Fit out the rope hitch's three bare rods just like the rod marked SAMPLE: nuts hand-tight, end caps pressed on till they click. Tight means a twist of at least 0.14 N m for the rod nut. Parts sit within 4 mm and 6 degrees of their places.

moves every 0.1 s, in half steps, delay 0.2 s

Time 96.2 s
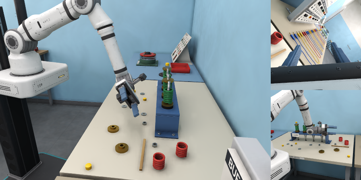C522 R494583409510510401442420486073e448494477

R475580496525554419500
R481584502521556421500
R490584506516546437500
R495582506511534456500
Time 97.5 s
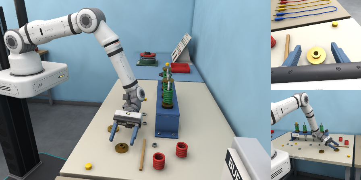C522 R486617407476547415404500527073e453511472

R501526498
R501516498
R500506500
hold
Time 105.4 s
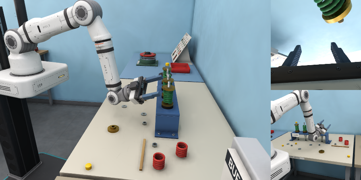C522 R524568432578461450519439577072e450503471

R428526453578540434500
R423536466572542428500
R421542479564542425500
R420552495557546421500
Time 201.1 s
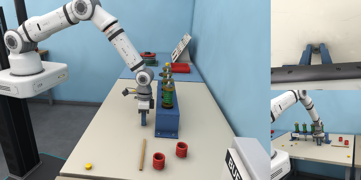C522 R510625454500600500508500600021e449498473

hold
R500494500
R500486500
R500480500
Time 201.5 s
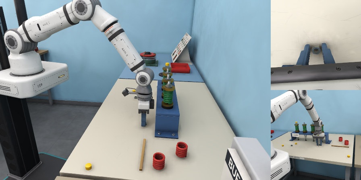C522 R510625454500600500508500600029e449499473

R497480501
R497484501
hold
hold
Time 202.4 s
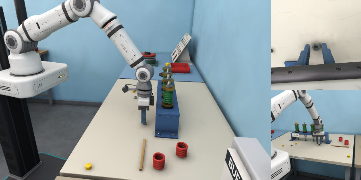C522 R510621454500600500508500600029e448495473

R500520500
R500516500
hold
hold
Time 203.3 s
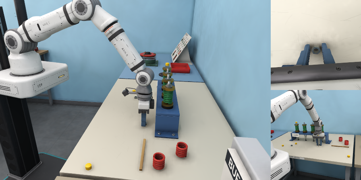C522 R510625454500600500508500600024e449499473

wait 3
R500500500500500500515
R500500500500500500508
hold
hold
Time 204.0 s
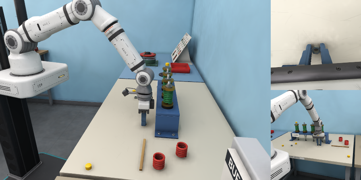C522 R510625454500600500508500600022e449499473

R500494500
R500486500
R500480500
R500480500
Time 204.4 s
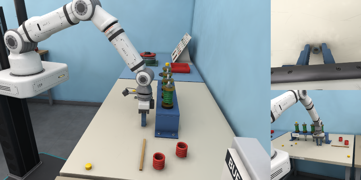C522 R510625454500600500508500600028e449498473

R500484500
hold
hold
hold
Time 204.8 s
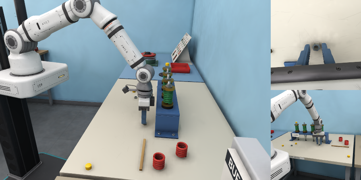C522 R510621454500600500508500600028e448496473

R500500500500494496500
R500500500500488491500
R502502501502478483500
R504504500502468479500
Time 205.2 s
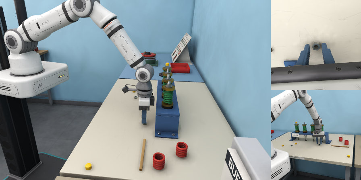C522 R510621454502600500505500600028e448495473

R504508500502466479500
R504508500500472482500
R503514499501484489500
R501516498501492494472
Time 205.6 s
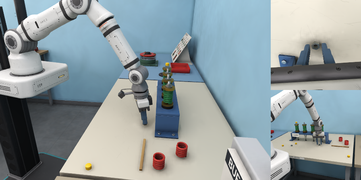C522 R511622454515599503484499599028e446493471

R500512500
R500504500
hold
hold
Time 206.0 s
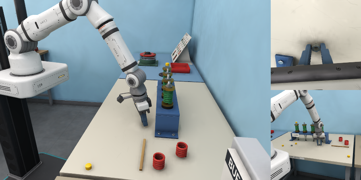C522 R511625454519598504479500598019e446494470

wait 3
R499490502
R499474502
R502450501500498500500
R504428502500494500500
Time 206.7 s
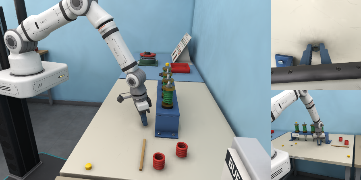C522 R511624454519598504479500598018e446494470

R511408505499482502500
R515396510498468504500
R523394516498450504500
R525396521498436504500
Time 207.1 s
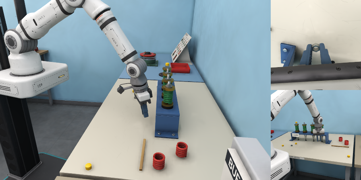C522 R512611455518598505474500596018e442485472

R530398526499424502500
R533398528499416502500
R537404530500408500500
R539412529502402501500
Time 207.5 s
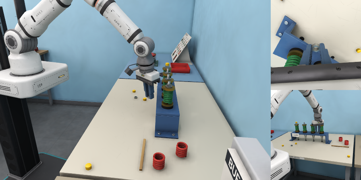C522 R517589459513599510436501577018e438477475

R544422533504400502500
R548432538506406501500
R559450547504430500500
R565472553503458499500
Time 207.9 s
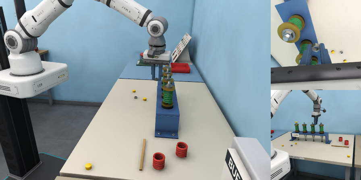C522 R525571465503599516402500520018e440479478

R555504546503482499500
R537528530
R516532513500500500500
R504524504
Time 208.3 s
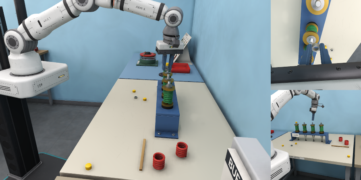C522 R537564475497598518401500484018e449492482

R499516502
R498512499
R501508498
hold
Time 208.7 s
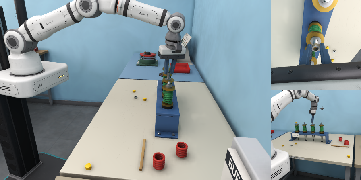C522 R539570476496598519401499484018e451496482

R500500500
hold
hold
hold
R500504500
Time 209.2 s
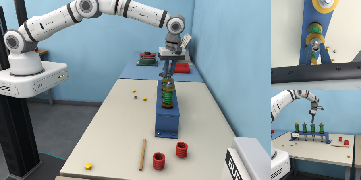C522 R539571476497598519401500484018e451497482

R500508500
R500512500
R499512502500500500515
R497508501500500500510
hold
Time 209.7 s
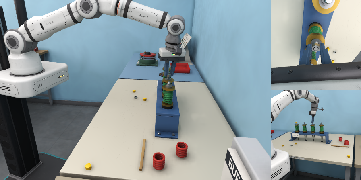C522 R539572476497598518401500484018e451497482

hold
hold
R500500500490500497500
R500500500479500496500
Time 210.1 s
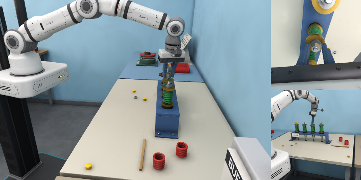C522 R539573476497598519401500484028e451497482

R501498503473500496500
R499498502475500496500
R500500500484500496500
hold
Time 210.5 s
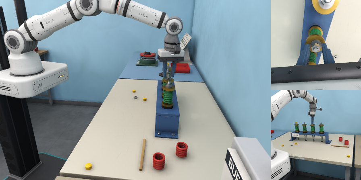C522 R539573476499600507401500485028e450494486

hold
R498500499500500500472
hold
hold
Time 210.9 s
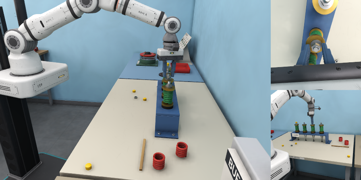C522 R539573476500600500401500485028e449492488

hold
hold
hold
R498500499500534500500
R498500499500570500500
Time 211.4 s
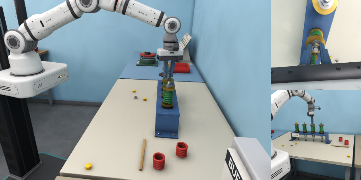C522 R539573476500600500401500484018e449491488

R498500499500598500500
R498500499500610500500
R498500499500618500500
R498500499500618500500
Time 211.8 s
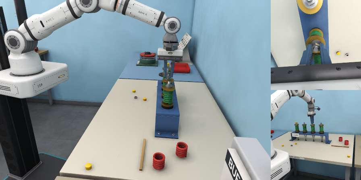C522 R539573476500600500403500525018e449491488

R498500499500618500500
R498500499500618500500
R498500499500620500500
R498500499500618500500
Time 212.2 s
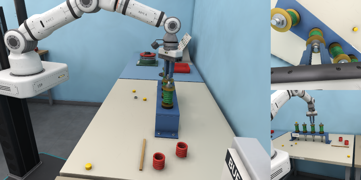C522 R539573476500600500452500588018e449491488

R498500499500618500500
R497500501500618500500
R497500501500618500500
R497500501500618500500
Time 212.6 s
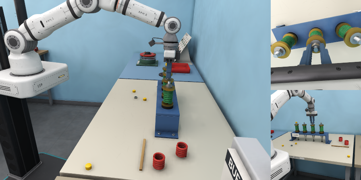C522 R539573476500600500533500594018e449492488

R497500501500618500500
R497500501500618500500
R499500502500618500500
R499500502500618500500
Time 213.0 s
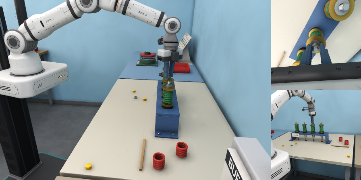C522 R539574476500600500592500539018e449492488

R499500502500618500500
R499500502500618500500
R499500502500618500500
R500500500500616500500
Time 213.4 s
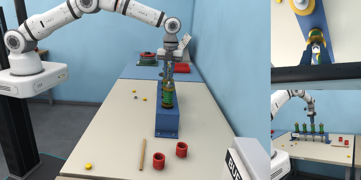C522 R539574476500600500591500458018e450492488

R500500500500606500500
R500500500498590499500
R500500500500554500500
R500500500500522500500
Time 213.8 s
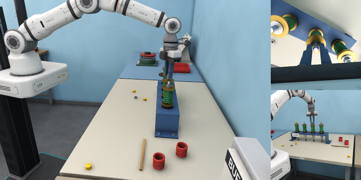C522 R539574476500600500533500406018e450492488

hold
hold
R500500500500500500514
R500500500500500500510
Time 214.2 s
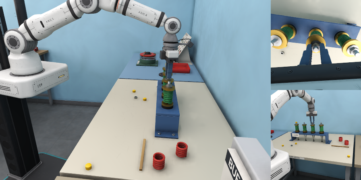C522 R539574476500600500509500400018e450492488

hold
hold
R500498500500494500500
R500498500500466500500
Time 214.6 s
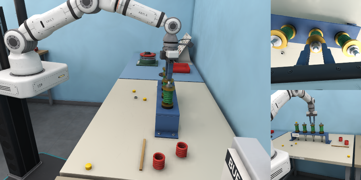C522 R539574476500600500509500400028e450492488

R500498500500436500500
R497498501500410500500
R497498501500398500500
R500498500500392500500
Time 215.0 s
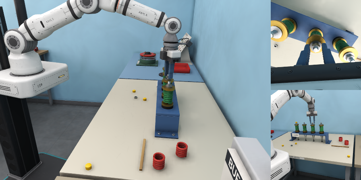C522 R539574476500600500538500408028e450492488

R500500500500390500500
R500500500500390500500
R500500500502390501500
R500498500502390501500
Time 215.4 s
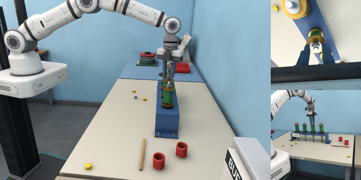C522 R539574476500600500592500460028e450492488

R498500499500390500500
R498498499500390500500
R499498502500390500500
R500500500500390500500
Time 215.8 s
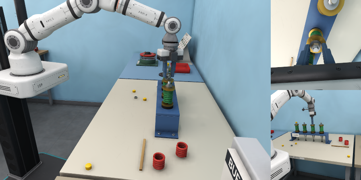C522 R539573476500600500594500535028e449492488

R500500500500390500500
R498500499500390500500
R500500500500390500500
R500500500500392500500
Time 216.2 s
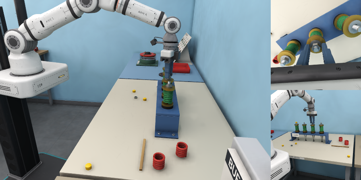C522 R539573476500600500542500591028e449491488

R500500500500392500500
R500500500499390502500
R500500500499390502500
R499500502500390500500
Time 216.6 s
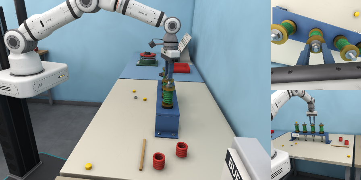C522 R539573476500600500467500594028e449491488

R497498501500390500500
R498498499500390500500
R500500500500390500500
R500500500500390500500
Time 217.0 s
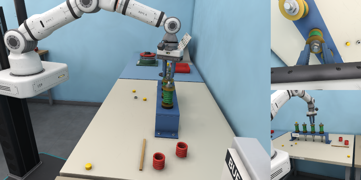C522 R539573476500600500410500544028e449492488

R500498500500392500500
R500498500500402500500
R500500500500416500500
R500500500500448500500
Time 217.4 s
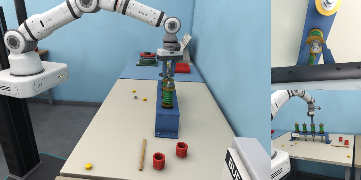C522 R539573476500600500405500469028e449492488

hold
hold
R500500500500500500472
hold
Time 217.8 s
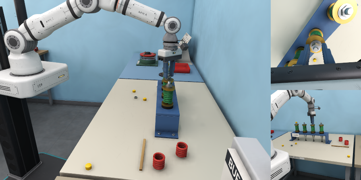C522 R539573476500600500419500442028e449492488

hold
hold
hold
hold
R498498499500506500500
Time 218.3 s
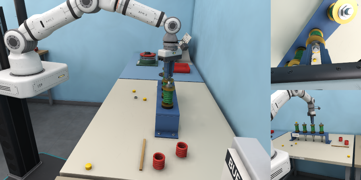C522 R539573476500600500419500442019e449492488

R498498499500532500500
R498498499500564500500
R498500499500590500500
R500500500500602500500
R500500500500608500500
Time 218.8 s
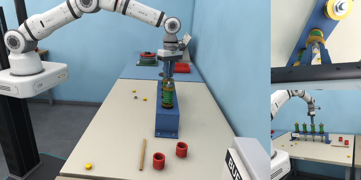C522 R539573476500600500408500461018e449492488

R500500500500610500500
R500500500500610500500
R500500500500610500500
R500500500500610500500
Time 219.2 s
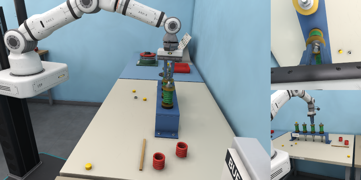C522 R539574476500600500406500533018e450492488

R500500500500610500500
R500498500500610500500
R500498500500610500500
R500498500498610499500
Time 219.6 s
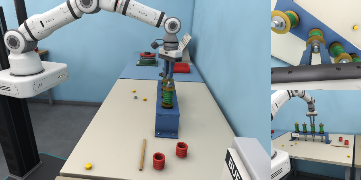C522 R539574476500600500456500590018e450492488

R500498500498610499500
R500500500500610500500
R500500500500610500500
R500500500500610500500
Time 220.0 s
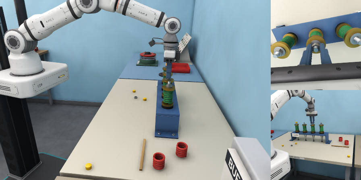C522 R539574476500600500532500595018e450492488

R500500500500610500500
R498500499500610500500
R498500499498610499500
R498500499498610499500
